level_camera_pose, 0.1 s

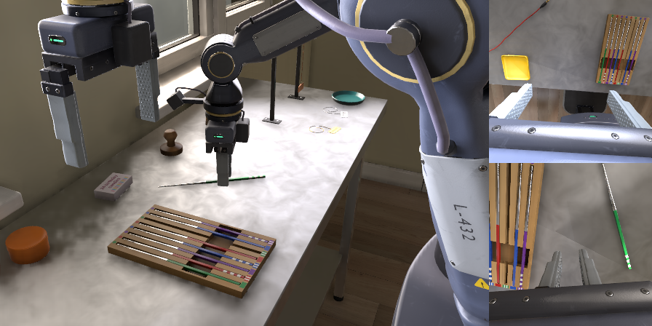R -35 442 757, 0 100 0, 11 0 99, 24. L -134 206 446, 0 100 0, 42 0 91, 110. Camera 513, 0 48 88, 100 -1 0
R491611439500600500511500599024 L466551361500600500542500591110

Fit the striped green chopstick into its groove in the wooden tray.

R493612453500600500501500600024 L466551362500600500542500591110
